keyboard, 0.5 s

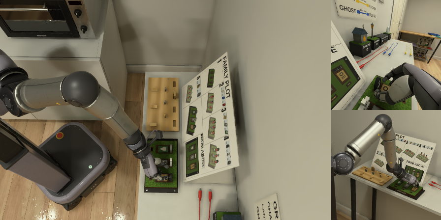R 3 1004 238, 64 77 -1, -3 1 -100, 14, tips 13 20 104, 13 58 105, 5 36 62, -9 34 55. Base. Camera 1065, 0 90 44, 100 0 0

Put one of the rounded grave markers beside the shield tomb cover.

> a14 r7 w114 j3 x2 thumb -1 1 0 ring 1 0 0
